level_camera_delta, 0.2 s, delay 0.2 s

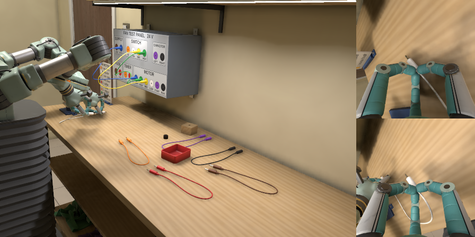R -415 455 1396, 39 80 46, -52 60 -61, 1, tips 0 -6 130, 9 4 133, -9 4 133. L -409 521 1628, 30 80 52, 55 30 -78, 5, tips 0 13 132, 8 -4 131, -9 -5 132. Base. Camera 533, 2 31 95, 100 -5 0

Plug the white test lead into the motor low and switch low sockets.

R502430499502502500499t500507496i485492488m514493489 L493450491500501499495t500493496i493503495m509505494 B500500500
